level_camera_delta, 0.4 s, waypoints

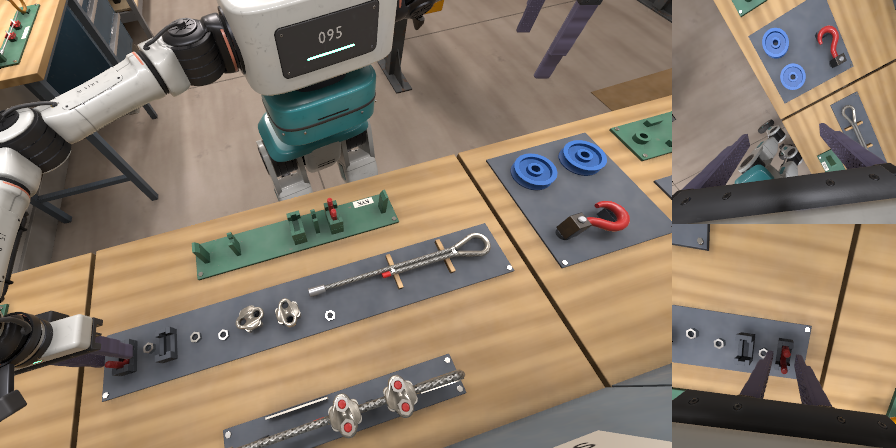R -447 595 59, 0 100 0, -96 0 -29, 40. L 345 347 550, 0 100 0, -6 0 -100, 128. Base. Camera 646, -4 87 48, 100 5 0

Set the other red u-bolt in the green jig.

R500501500501500500460 L500500500500501499500 B500500500
